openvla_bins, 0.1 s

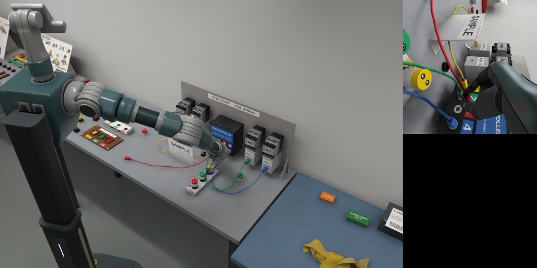R 69 75 1799, 41 14 90, -79 -43 43, 3, tips 15 34 124, 17 59 126, 7 45 63, -10 43 56, -22 42 51. Base. Camera 1255, -2 -80 -61

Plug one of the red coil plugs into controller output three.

129 128 129 128 128 128 0 128 128 128 128 128 128 128 128 128 128 128 128 128 128 128 128 128 128
